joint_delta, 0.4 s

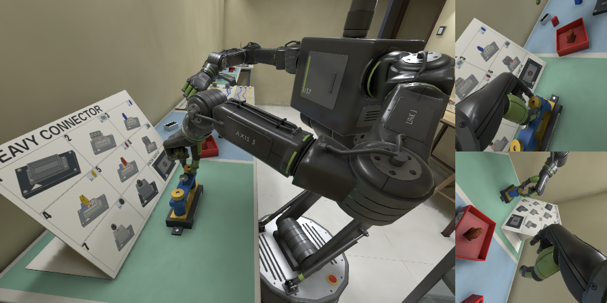R joints 78 82 -81 124 80 -32 -34, 471 -255 175, 58 -5 -81, 32 93 17, 33, tips 15 13 124, 15 80 126, 6 43 74, -10 40 66, -22 39 60. L joints 70 35 -70 95 77 -62 -6, 519 58 105, 2 1 -100, -49 87 0, 12, tips 16 -28 124, 15 -65 125, 7 -45 63, -10 -43 56, -22 -41 51. Torso joints 387. Base. Camera 552 530 427, -26 -82 -51, -96 28 2

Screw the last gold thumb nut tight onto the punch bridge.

R501500500502498499502501t500500500i500500500m499500500l500500500 L449546511583378576652507t500505500i500494500m500500500r500500500l501501501 B500500500
